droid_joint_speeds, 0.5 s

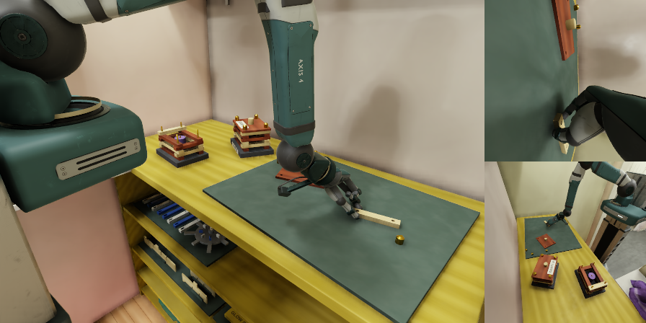R joints 34 63 110 -47 -54, 518 -332 24, 8 -65 -76, 99 11 1, 10, tips 15 30 125, 15 66 125, 7 43 74. Torso joints 756. Base. Camera -106 -461 424, 72 55 -42, 60 -80 -1

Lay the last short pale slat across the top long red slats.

[0.00, 0.00, 0.00, 0.00, 0.00, 1.00, 0.000, 0.017, -0.003, 0.002, -0.015, -0.003, 0.000, 0.000, -0.006, 0.000, 0.000, 0.000, 0.000]
